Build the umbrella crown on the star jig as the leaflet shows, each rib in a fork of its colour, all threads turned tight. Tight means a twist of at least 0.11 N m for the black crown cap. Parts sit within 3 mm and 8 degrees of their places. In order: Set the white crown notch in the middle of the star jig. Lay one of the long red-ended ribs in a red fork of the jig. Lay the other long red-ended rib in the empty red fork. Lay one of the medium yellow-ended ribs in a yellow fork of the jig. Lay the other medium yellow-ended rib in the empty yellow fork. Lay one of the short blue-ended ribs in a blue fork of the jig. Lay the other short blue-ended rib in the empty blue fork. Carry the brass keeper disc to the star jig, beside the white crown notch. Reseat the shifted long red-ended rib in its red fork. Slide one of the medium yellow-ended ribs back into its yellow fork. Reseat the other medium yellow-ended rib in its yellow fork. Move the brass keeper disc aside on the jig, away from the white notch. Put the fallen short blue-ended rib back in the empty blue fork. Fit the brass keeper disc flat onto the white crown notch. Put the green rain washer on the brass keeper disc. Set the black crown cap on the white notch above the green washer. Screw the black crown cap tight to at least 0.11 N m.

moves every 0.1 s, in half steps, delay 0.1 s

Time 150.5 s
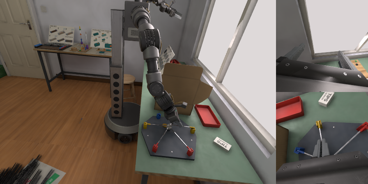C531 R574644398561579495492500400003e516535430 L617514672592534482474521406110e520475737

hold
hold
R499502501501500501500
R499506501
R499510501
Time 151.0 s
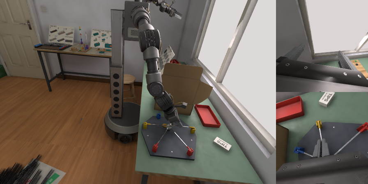C531 R573644398561579496492500400003e516535430 L617514672592534482474521406110e520475737

R500512500
R499512499
R500508500
hold
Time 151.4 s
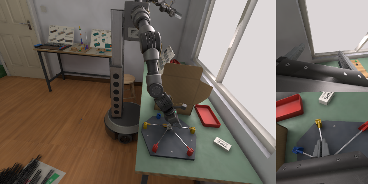C531 R573647398561579496492500400003e517538430 L617514672592534482474521406110e520475737

R500502500
hold
hold
R500502500501498501513
hold
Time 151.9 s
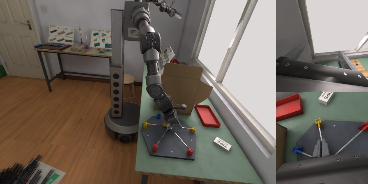C531 R573647398561579496492500400003e517538430 L617514672592534482474521406110e520475737

hold
hold
hold
hold
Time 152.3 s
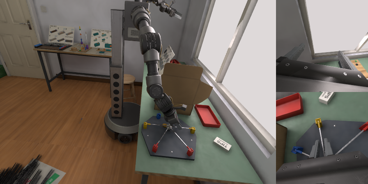C531 R573647398561579497493501400016e518538431 L617514672592534482474521406110e520475737

R500484500
R497470500
R489456497
R477452497500500500503
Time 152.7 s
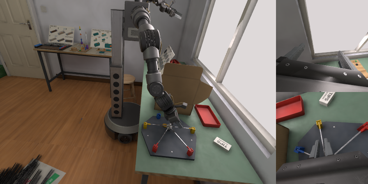C531 R572642398561579497493501400016e515532429 L617514672592534482474521406110e520475737

R456458499500502500500
R438468504500502503500
R425480505500500506500
R422486505502500507500
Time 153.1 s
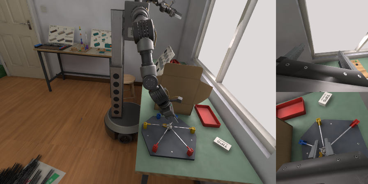C531 R561635398559581496492500400019e506523427 L617514672592534482474521406110e520475737

R425494505502500507500
R436500505500500506500
R456508505499500504500
R479514505
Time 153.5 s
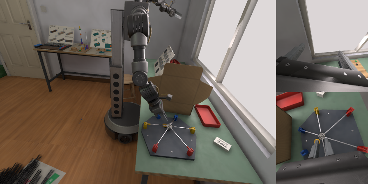C531 R547634399556583495492500400019e501519426 L617514672592534482474521406110e520475737

R493512502
hold
hold
hold
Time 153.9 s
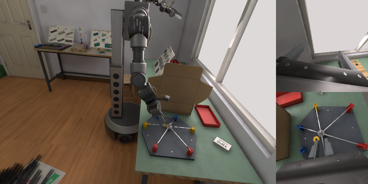C531 R547636399555583495492500400019e502520427 L617514672592534482474521406110e520475737

R500518503
R500538503501500501500
R499546501
R500540500
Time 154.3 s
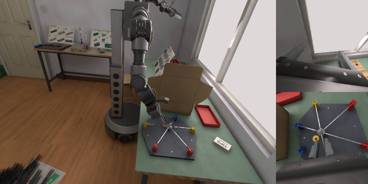C531 R546642400555583496492501400019e506526427 L617514672592534482474521406110e520475737

R500528500
R500514500
R497504500
hold
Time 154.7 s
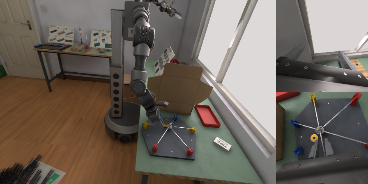C531 R546646400555583496492500400019e508531428 L617514672592534482474521406110e520475737

hold
R501500501500500500481
hold
R500500500
hold
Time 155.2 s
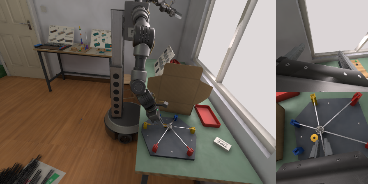C531 R547646400555583496492500400004e508531428 L617514672592534482474521406110e520475737

R500500500
hold
hold
R500494500
R500488500
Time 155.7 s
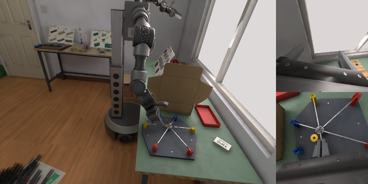C531 R546646400555583496492500400003e508531428 L617514672592534482474521406110e520475737

R497488500499500501500
R494492500499498504500
hold
R497500500500500503500
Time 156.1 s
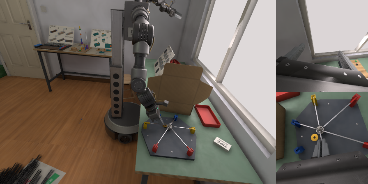C531 R546644400554584496493500400003e507528427 L617514672592534482474521406110e520475737

R497502500500500503500
hold
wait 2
R500500500
R501504501
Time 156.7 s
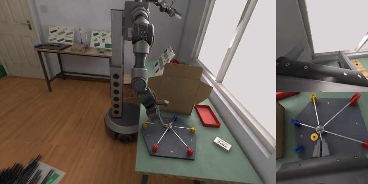C531 R546644400553585496493499400003e507527427 L617514672592534482474521406110e520475737

R501508501
R500510500
R500512500
R501510501
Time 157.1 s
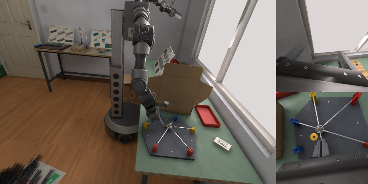C531 R546646400553585496493500400003e508530428 L617514672592534482474521406110e520475737

R500506500
hold
hold
R500500500499500499500
hold
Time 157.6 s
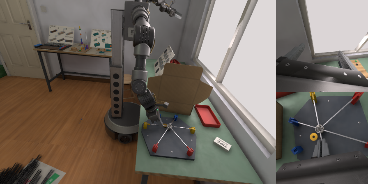C531 R546647400552585496493499400003e508530428 L617514672592534482474521406110e520475737

hold
R500500500500500500513
hold
hold
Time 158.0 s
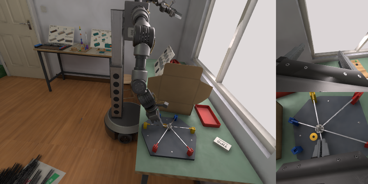C531 R546647400552585495493499400015e508530428 L617514672592534482474521406110e520475737

hold
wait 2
R500488500
R501472499
R504458496501506501500
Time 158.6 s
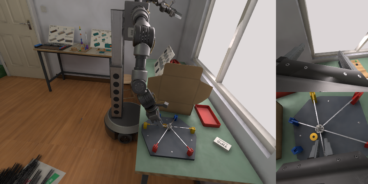C531 R546645400552585495493499400016e507528427 L617514672592534482474521406110e520475737

R507454496504514504524
R513468493509526511500
R520482488514540520500
R523492491517550525500
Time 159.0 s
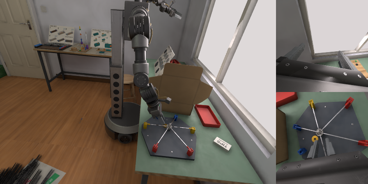C531 R548638398547588492479503402038e502519426 L617514672592534482474521406110e520475737

R521494498520552528500
R517494508520554528500
R513496515520556528500
R507498524519556527500
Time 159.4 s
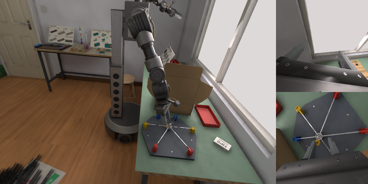C531 R552636399526596491443508418040e505518426 L617514672592534482474521406110e520475737

R505498530517554528500
R502500533515550525500
R500504534513542521500
R499508527509530514500
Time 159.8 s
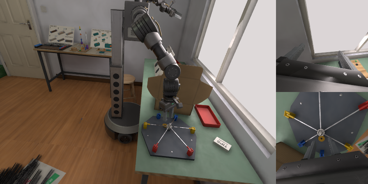C531 R553636405506600497416504446040e511522427 L617514672592534482474521406110e520475737

R500510520506516508500
R499508510503508506500
hold
hold
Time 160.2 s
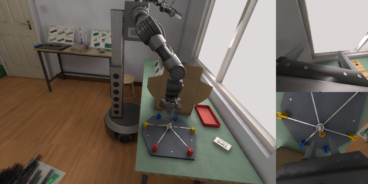C531 R553638408500600500410500457040e514524427 L617514672592534482474521406110e520475737

hold
R499522501500498500500
R499546501
R499560501
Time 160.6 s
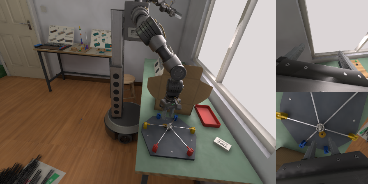C531 R553641408500600500410500456040e516526428 L617514672592534482474521406110e520475737

R500558500
R499548501
R499536501
R499522501
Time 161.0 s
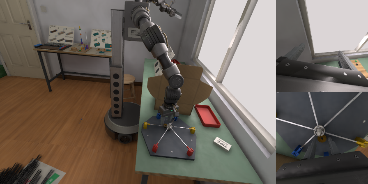C531 R553652408500600500410500456040e521533430 L617514672592534482474521406110e520475737

R500512500
R500506500
hold
R500500500500498500500
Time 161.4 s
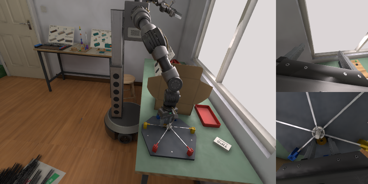C531 R553654408500600500410500456040e522535430 L617514672592534482474521406110e520475737

R500498500500498500460
hold
hold
R500500500
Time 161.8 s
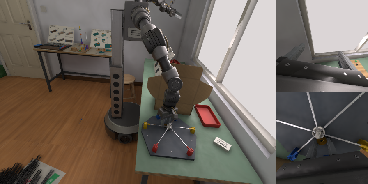C531 R553654408500600500411500455030e522534430 L617514672592534482474521406110e520475737

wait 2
R500486500
R500472500
R500460500
R499454499
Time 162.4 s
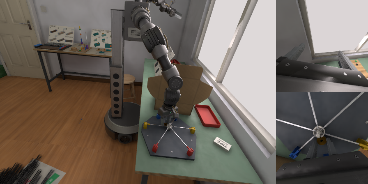C531 R553651408500600500411500455030e519531429 L617514672592534482474521406110e520475737

R500444500
R501438499
R500442489
R501452476
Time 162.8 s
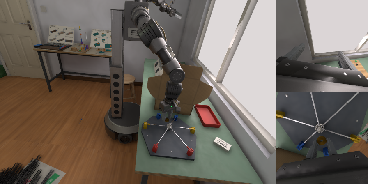C531 R553639408500600500411500455030e514524427 L617514672592534482474521406110e520475737

R504470453
R505486432
R506498419
R506502414
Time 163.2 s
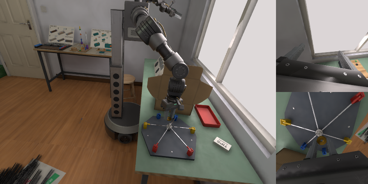C531 R553633397500600501411500455030e517525428 L617514672592534482474521406110e520475737

R504502418
R503504422e578554531
R503514433497502500500e584574543
R506526448e569598553
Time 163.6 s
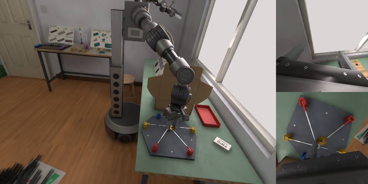C531 R554634381501600501410501456030e533537434 L617514672592534482474521406110e520475737

R502544472
R501556487499498501500
R497554494
R493536504e465538508
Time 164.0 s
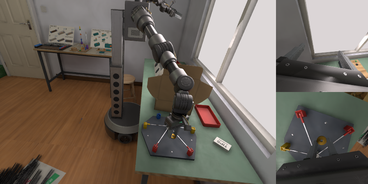C531 R555643375499600500410499456030e535555442 L618514672592534482474521406110e520475737

R493516504e477522500
R497506503e489510500
R501502501500500500500e496502499
hold
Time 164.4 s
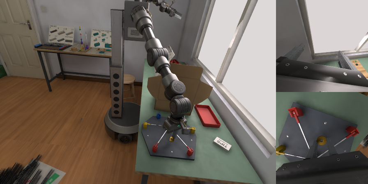C531 R555646376500600500410500456030e531558442 L617514672592534482474521406110e520475737

hold
hold
hold
R501490499e512440476
